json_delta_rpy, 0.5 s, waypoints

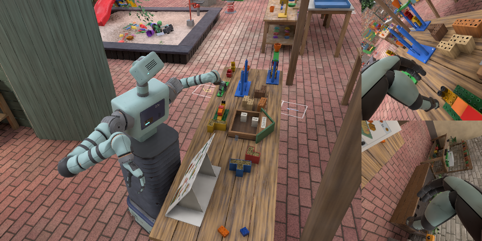R 428 -399 1082, 7 -40 -91, 98 17 0, 42, tips 13 12 104, 20 67 105, 5 67 105. L 115 672 925, 5 4 -100, 13 -99 -3, 51, tips 12 -7 105, 20 -70 106, 5 -70 105. Base. Camera 1104 -749 1946, -58 56 -59, 73 68 -7

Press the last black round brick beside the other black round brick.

{"right": {"position": {"x": 0.0, "y": -0.2, "z": -0.2}, "grip": 0.52, "thumb": {"thumb_x": -0.7, "thumb_y": -0.2, "thumb_z": 0.1}, "index": {"index_x": 0.1, "index_y": 0.2, "index_z": 0.0}}, "left": {"position": {"x": 2.2, "y": -19.4, "z": 26.0}, "rotation": {"roll": -0.3, "pitch": 0.1, "yaw": 0.0}, "grip": 0.75, "thumb": {"thumb_x": 1.0, "thumb_y": 3.8, "thumb_z": -0.1}, "index": {"index_x": 0.0, "index_y": -5.5, "index_z": -0.2}, "middle": {"middle_x": 0.0, "middle_y": -5.5, "middle_z": -0.1}}, "base": {"forward": -0.1, "left": 0.1, "turn_left": 0.0}}
